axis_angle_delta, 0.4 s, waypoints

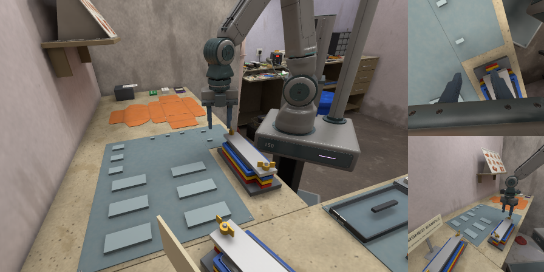R 334 -210 93, 0 0 -100, -47 88 0, 50. Base. Camera 879 37 371, -77 -43 -47, -47 88 -4

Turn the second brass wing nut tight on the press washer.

position: -0.9 1.7 -0.1; rotation: -0.07 0.81 0.58 0.2; gripper: 5.0
base: 0.0 0.0 0.0
